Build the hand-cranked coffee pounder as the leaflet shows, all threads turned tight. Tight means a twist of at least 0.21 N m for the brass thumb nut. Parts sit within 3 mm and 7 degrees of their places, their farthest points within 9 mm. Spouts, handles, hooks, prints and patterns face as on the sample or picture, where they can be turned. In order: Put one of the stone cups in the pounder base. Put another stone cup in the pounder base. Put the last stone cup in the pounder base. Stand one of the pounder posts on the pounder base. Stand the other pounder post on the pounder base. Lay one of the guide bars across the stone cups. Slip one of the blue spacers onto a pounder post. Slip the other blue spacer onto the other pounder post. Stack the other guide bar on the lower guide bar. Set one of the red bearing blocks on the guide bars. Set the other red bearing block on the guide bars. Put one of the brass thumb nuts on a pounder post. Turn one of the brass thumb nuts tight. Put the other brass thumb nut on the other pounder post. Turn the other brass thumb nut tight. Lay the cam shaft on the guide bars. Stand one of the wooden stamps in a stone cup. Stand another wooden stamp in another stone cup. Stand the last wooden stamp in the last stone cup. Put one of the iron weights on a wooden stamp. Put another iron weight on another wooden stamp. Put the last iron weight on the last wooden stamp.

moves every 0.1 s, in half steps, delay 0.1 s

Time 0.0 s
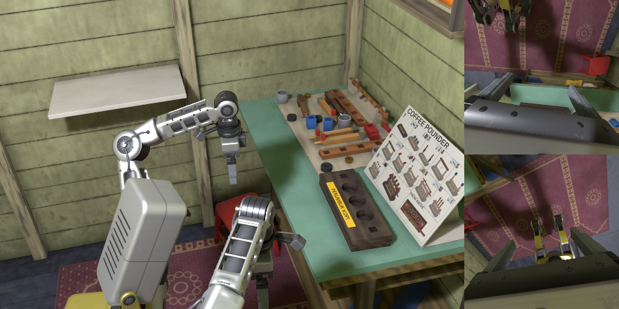C535 R499723437500600500505500400110e472682371 L484717540500600500495500600110e416687534

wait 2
L503502500499504498500
L507504500498508494500
L512508499497512490500
L514510499497516487500e490512510
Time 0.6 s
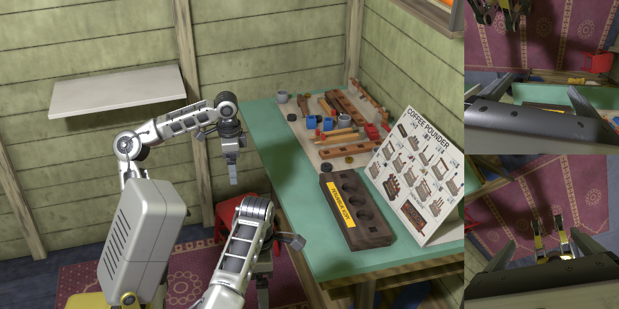C535 R499723437500600500505500400110e472682371 L485718540503600499499501600110e416687535

L520512500495520484500e490514513
L526514495494526479500e487520520
L531514491496532475500e486528524
L534512489497536470500e487532525
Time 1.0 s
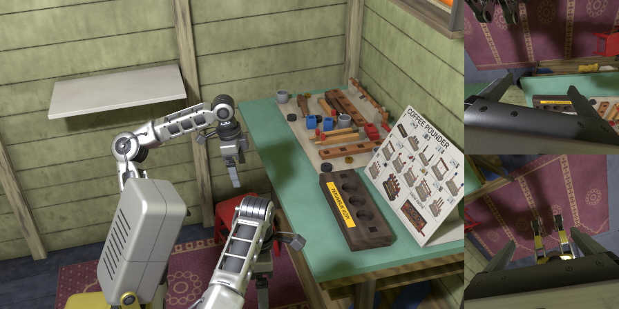C535 R499723437500600500505500400110e472682371 L490721539516598494517503598110e414691538

L541510484496538465500e486538528
L546506477498542461500e488542530
L550500469500546454500e489548531
L551492461501548449500e490552533
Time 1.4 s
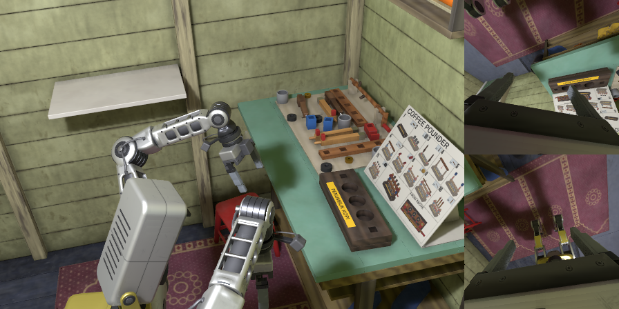C535 R499723437500600500505500400110e472682371 L499723535540590483547496588110e411699544

L550484457503546445500e494556532
L552476452506544440500e499560531
L551464451508540435500e505562529
L548454451510534434500e511560527
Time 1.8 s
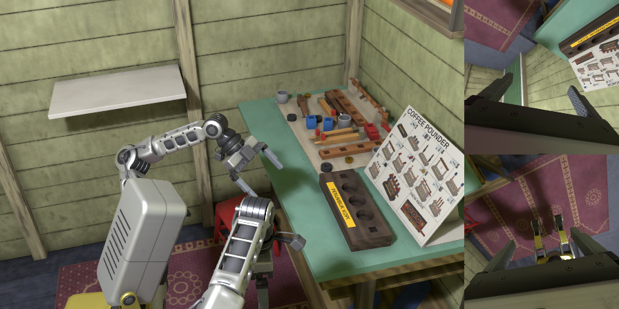C535 R499723437500600500505500400110e472682371 L511718525566567467567467567110e410711551

L544448456507526434500e516558523
L542444465506516435500e516558521
L540442477502506438500e517548515
L540442487498498441500e517542512
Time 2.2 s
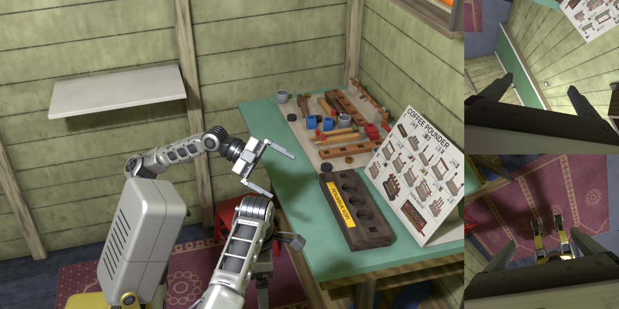C535 R499723437500600500505500400110e472682371 L520707516585531457551433553110e413724556

L538444496493494445500e520538510
L532448503490492447500e519536508
L524452504487492450500e518532507
L517458499488496451500e519526505
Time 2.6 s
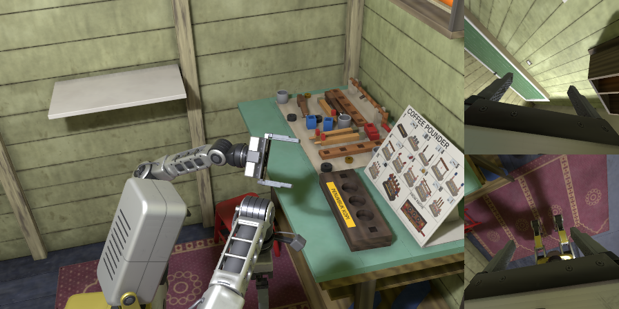C535 R499723437500600500504500400110e472682371 L528695515592491461518421559110e417733559

L510470490490504455500e520520503
L501482479494510459500e520520503
L496494468501516462500
L489504453506520465500
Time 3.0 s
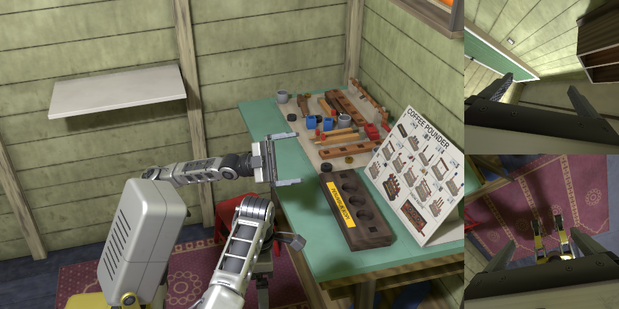C535 R499723437500600500504500400110e472682371 L529689512582460459494423564110e422738559

L484518439513526467500e530522500
Re502494499 L478526429520528470500e532516498
Re502500499 L473536420525530470500e533514497
L467542412531530468500e539516498
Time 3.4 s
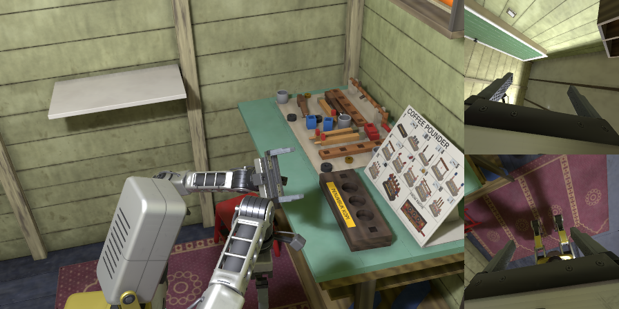C535 R499723437500600500505500400110e472681371 L525693498560448439487419557110e428743559

L465552408538530468500e543510497
L458558406543530464500e545506493
L454562407548530458500e545502493
L452570411553530451500e548496491
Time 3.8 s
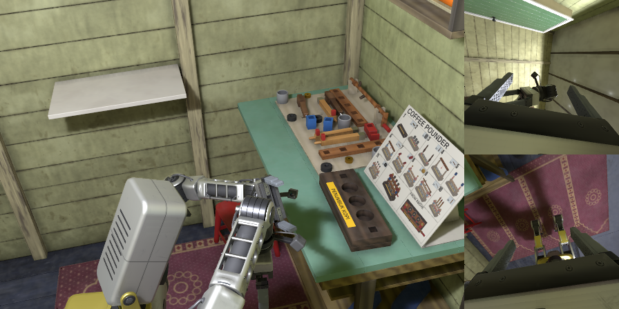C535 R499723437500600500504500400110e472682371 L518703480534455417478411539110e437745558

L455576419557528446500e550486489
Re499500498 L459584431557528443500e547476486
L464588447558528445500e545470483
L472590464558528448500e539462482
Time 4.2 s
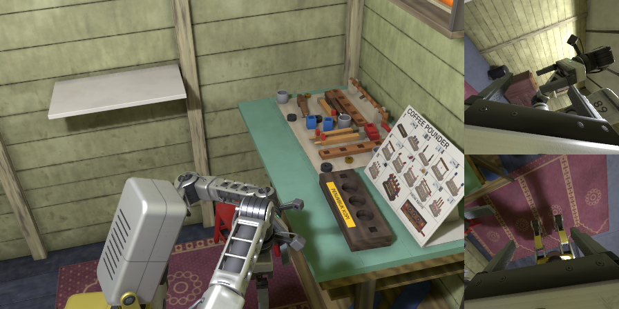C535 R499723437500600500504500400110e472682371 L506722461498493400443418507110e448743555

L483592481558528450500e537460482
L490590497559528455500e534462482
L497586512558526460500e527456482
L505580526558524463500e521454481
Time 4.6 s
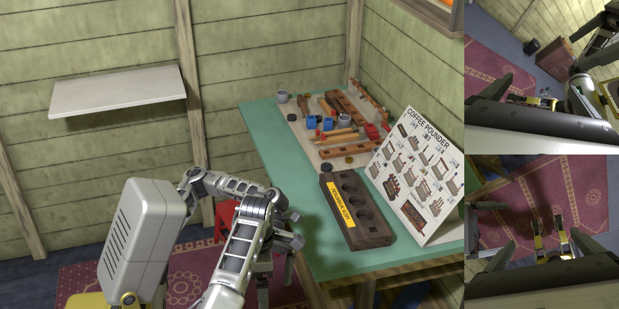C535 R499723437500600500505500400110e472682371 L503742458483540410417445492110e456735552

L513570540557524466500e517456482
L518558552555522470500e514456482
L520548558553518474500e509458483
L522536561551514478500e505458484
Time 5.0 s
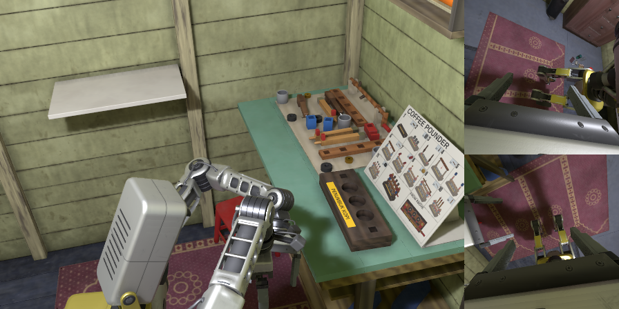C535 R499723437500600500505500400110e472682371 L506757467484577438405472490110e460725548

L524524564548514481500e502458483
L523514566543512484500e501462484
L522508561540508487500e499468486
L518502557536506488500e497472487
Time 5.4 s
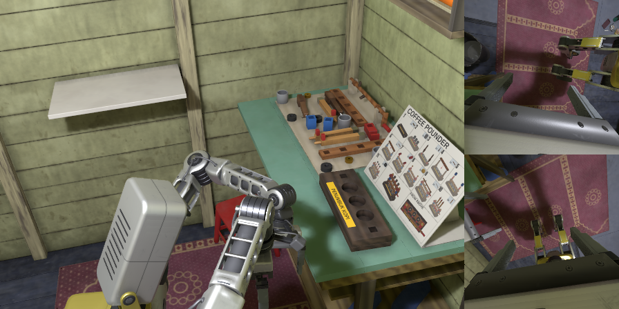C535 R499723437500600500505500400110e472682371 L511762482491595470401489493110e461716544

L516496551533506490500e497474490
L514492545527504492500e497476490
L511492537521502494500
L508494529516502495500
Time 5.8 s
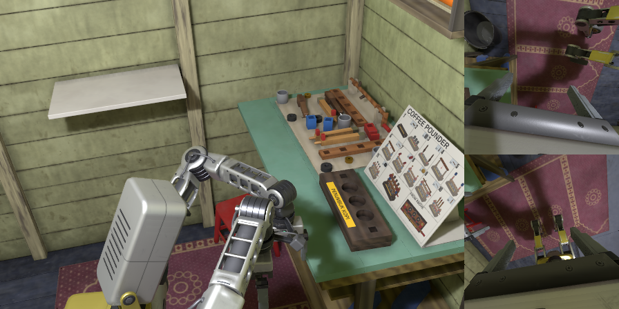C535 R499723437500600500505500400110e472682371 L515761492498600492400498495110e460710542

L506494521512502496500
L503498510507500500500
L502500503503500500500
L500500500
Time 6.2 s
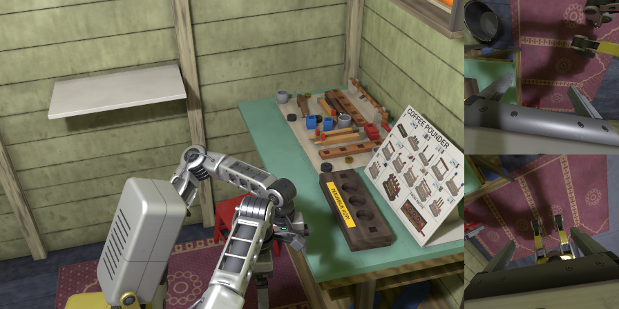C535 R499723437500600500505500400110e472682371 L516760496500600500400500495110e460709541

hold
hold
R502502486 L490490500
R504504469500500497500 L479480499
R506506445 L462462497
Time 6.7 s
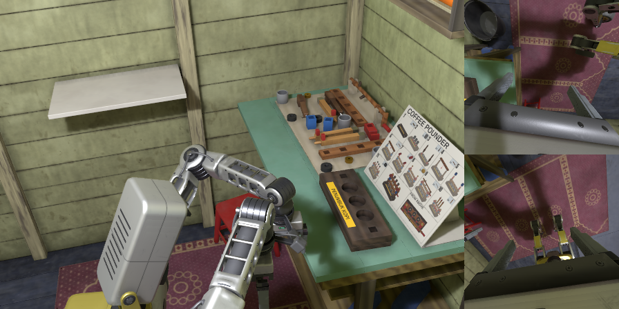C535 R499723435500600500504500400110e472682370 L514759496500600500400500496110e459709541

R507510427499500496500 L449448496e466482508
R510512411501500494500e482508418 L445442497
R511512403500500493500e477514412 L446446496
R511514400500500493500e478522413 L459458496
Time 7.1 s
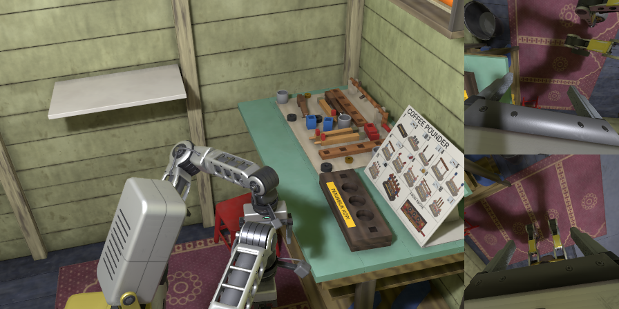C535 R501726418504600501504501400110e470683355 L503747496500600500400500496110e452706543

R511514400501500494500e477528414 L474472500
R513514399499500496500e473532420 L487488500
R513512399498500494500e471536424
R511512400500500493500e469542428 L500500500
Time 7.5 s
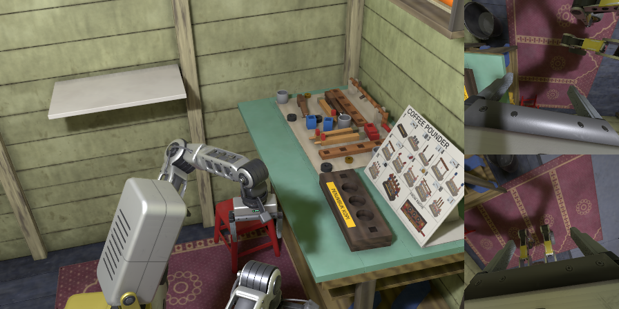C535 R503729395509600501505500400110e464689336 L498742495500600500400500496110e448705544

R510512401500500493500e469546430
R511514400498500494500e468548436
R511512400499500496500e466550443
R511512400501500494500e467554447
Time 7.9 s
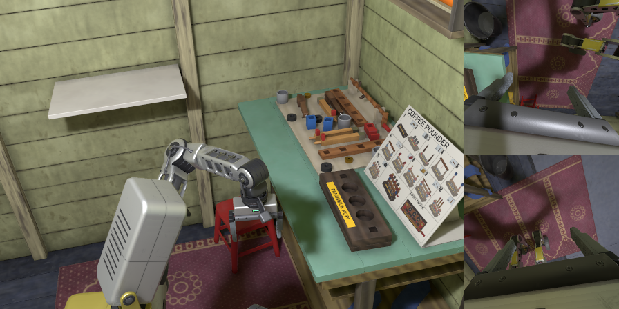C535 R505732373514599501505500400110e457700320 L498742495500600500400500496110e448705544

R511512400500502493500e468556452
R511514400500502493500e468556459
R511516400500500493500e468556464
R505520402498500491500
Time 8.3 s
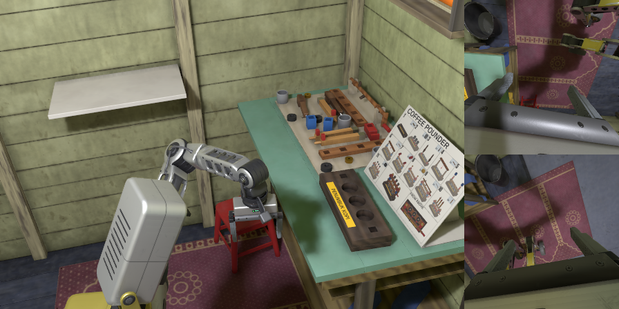C535 R508735351519598502504501400110e450712309 L498742495500600500400500496110e448705544

R501524406499500488500
R494532411499500483500
R490540415500500480500
R486542420500500480500
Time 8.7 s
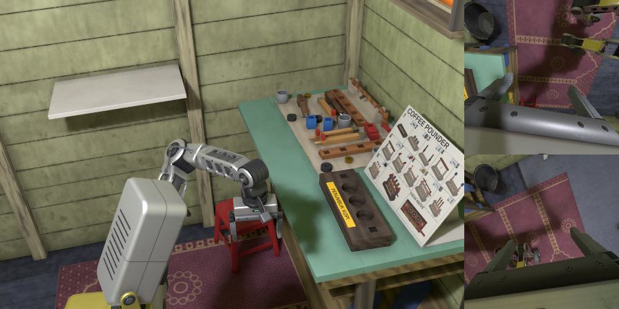C535 R507741330530595502505500400110e441728302 L498742495500600500400500496110e449705544

R486538430501500482500
R489528450499502486500e462556497
R493516468498502491500e472528499
R496508485
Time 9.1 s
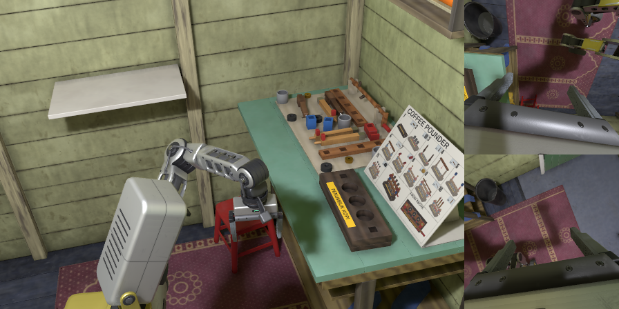C535 R505748317541591502504500400110e431746300 L498742495500600500400500496110e448704544

hold
R500500500500500500500
hold
R500498500
R500494500 L500494500
R500484500e500484500 L500484500e500484500
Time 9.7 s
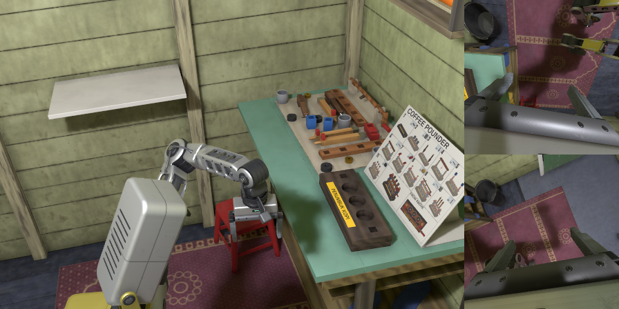C535 R504749315542591502504500400110e430748300 L498742495500600500400500496110e449705544

R500470500e500470500 L500472500e500468500
R501460502e500460500 L500462500e500460500
R500454500e502456499 L500454500e502458499
R500452500e503454500 L500450500e500456497
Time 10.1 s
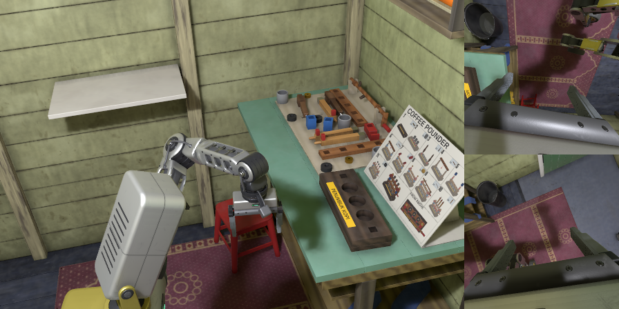C535 R504743315542591502504500400110e430742300 L498736495500600500400500496110e448699544

R500456500e500458500 L500456500e500458500
R500458500e500458500 L500458500e500458500
R500458500e500458500 L500458500e500458500
R500458500e500458500 L500458500e500458500
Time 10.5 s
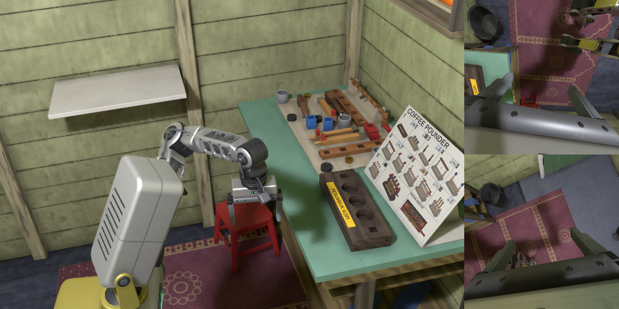C535 R504732315542591502504500400110e430732300 L498726495500600500400500496110e449689544

R500458500e500458500 L500458500e500458500
R500458500e500458500 L500460500e500460500
R500460500e500460500 L500460500e500460500
R500462500e500460500 L500460500e500460500
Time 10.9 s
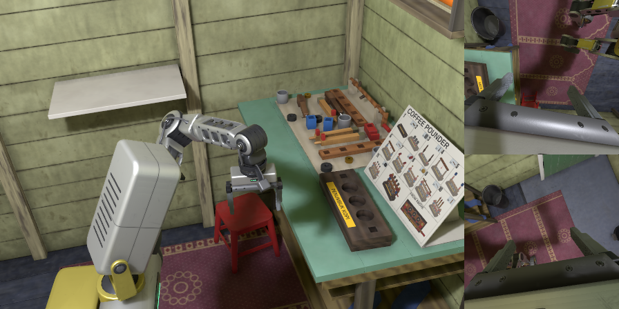C535 R504723315542591502504500400110e430722300 L498716495500600500400500496110e449680544

R500462500e500462500 L500462500e500460500
R500462500e500462500 L500462500e500460500
R500460500e500460500 L501460502e500460500
R500462500e500460500 L500460500e500462500
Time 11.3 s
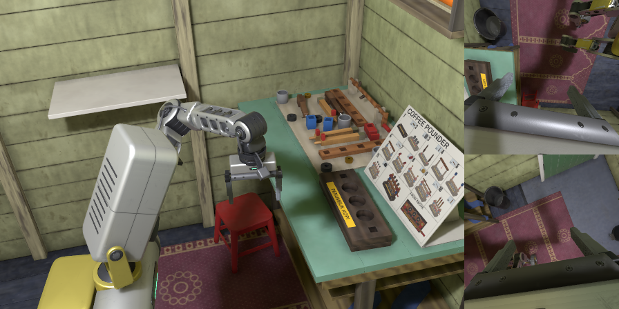C535 R504715315542591502504500400110e430714300 L498709495500600500400500496110e449671544

R500462500e500462500 L500462500e500464500
R500468500e497466500 L500470500e500466503
R500480500e496474501 L500480500e500470503
R500492500e496488501 L500492500e500484503
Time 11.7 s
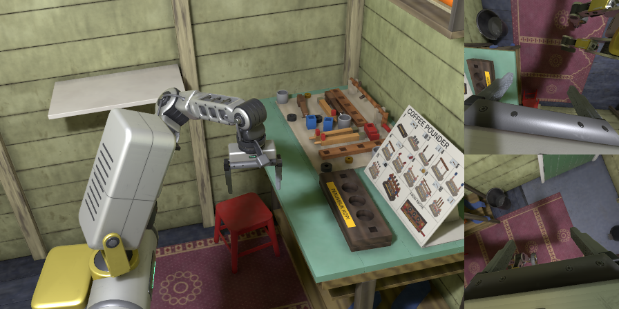C535 R504706315542591502504500400110e430705300 L498699495500600500400500496110e449663544

L500498500
hold
hold
hold
hold
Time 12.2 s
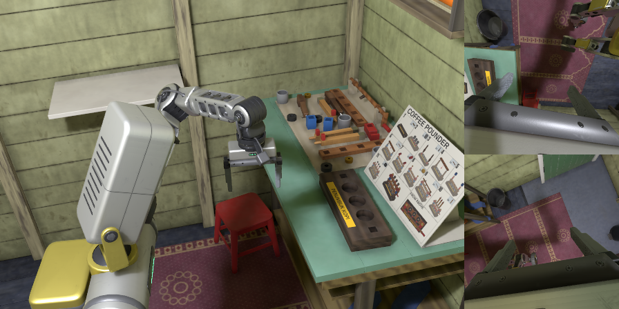C535 R504705315542591502504500400110e430704300 L498699495500600500400500496110e449661544

B500500503
B500500510
B500500519
B500500527
R501500502 L498500501 B500500534
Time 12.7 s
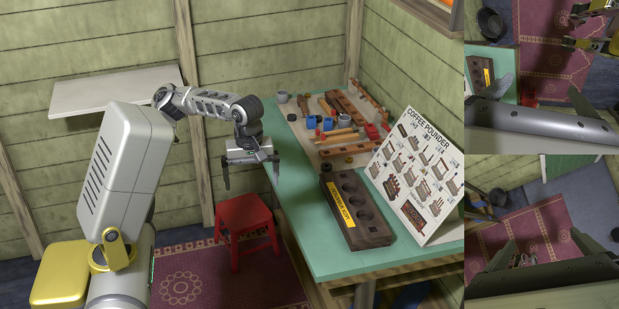C535 R508705318542591503507500400110e433704300 L496698498500600500400500493110e445661545

B500500540
R501500502 B500500547
B500500554
R501498502 B500500560
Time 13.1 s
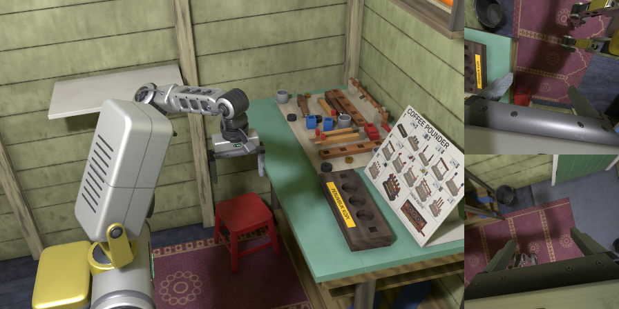C535 R521705331541591508519500402110e449704304 L487698507500600500402500481110e431661548

B500500564
L498500501 B500500569
R500500500 B500500573
B500500576
